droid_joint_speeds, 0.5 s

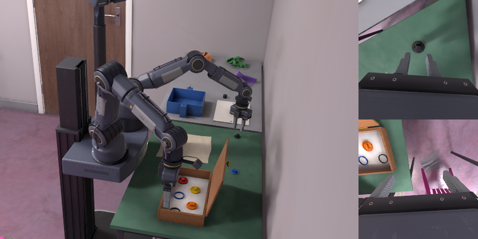R joints 27 13 -7 90 -17 66 -27, 386 -478 1031, 0 0 -100, 0 -100 0, 110. L joints 11 60 -19 54 -2 60 41, 605 401 843, 0 -1 -100, 87 -49 0, 35. Torso joints 534. Base. Camera 558 -1640 1968, -12 87 -48, 98 17 7

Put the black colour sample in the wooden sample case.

[0.00, 0.00, 0.00, 0.00, 0.00, 0.00, 0.00, 0.00, 0.01, 0.02, 0.00, -0.05, 0.01, 0.03, 0.00, 0.68, 0.000, 0.000, 0.000, 0.000]
